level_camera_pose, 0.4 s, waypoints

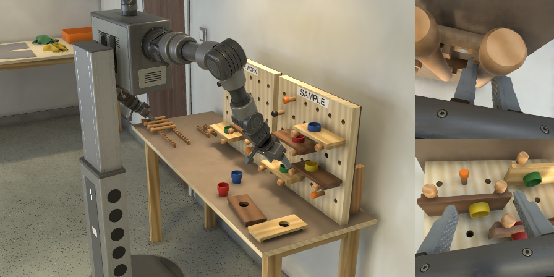R 255 820 1776, 46 77 45, -69 0 72, 70. L -312 1053 2866, 64 70 31, -44 0 90, 18. Base. Camera 1076, 0 38 93, 100 1 0
R564705694546577545431500572070 L422763967564570531456500590018 B500500500

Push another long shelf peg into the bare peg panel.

L422762967564570531456500590000
